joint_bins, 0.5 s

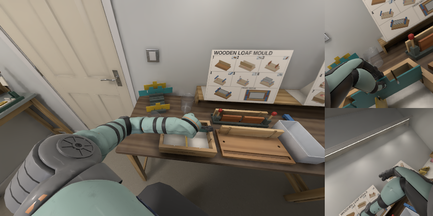R joints -4 65 45 117 -90 44 -125, 412 -411 485, 51 86 1, 85 -50 18, 81, tips 13 -10 103, 18 89 104, 3 90 105. L joints 42 34 -50 118 48 -124 142, 479 114 107, 27 -18 -95, -83 -54 -14, 0, tips 13 -33 104, 21 -43 106, 7 -44 105. Torso joints 318. Base. Head 33 42. Camera 91 44 591, 59 41 -70, 54 -84 -3

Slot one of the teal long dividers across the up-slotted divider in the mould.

128 128 128 128 128 128 128 255 128 128 128 128 128 128 128 128 128 126 128 123 124 120 137 126 0 128 128 128 128 128 128 128 128 128 128 128 128 128 128 128
